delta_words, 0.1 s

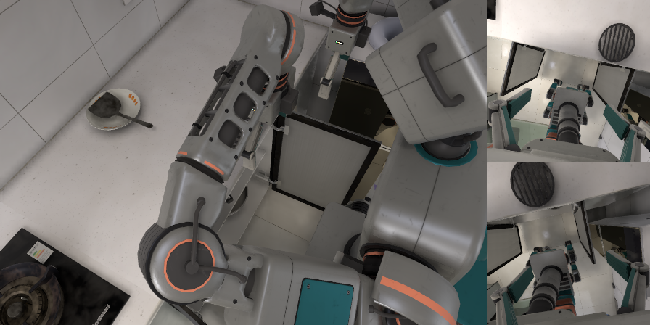R 221 661 656, 0 100 0, 47 0 88, 144. L 32 602 420, 0 100 0, 47 0 88, 143. Camera 1333, -2 86 51, 100 3 0

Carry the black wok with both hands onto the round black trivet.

R left 2 down 1 near 1 tipaway 1 cw 1 tipright 1 close 40 L left 1 down 10 near 2 tipright 5 close 39
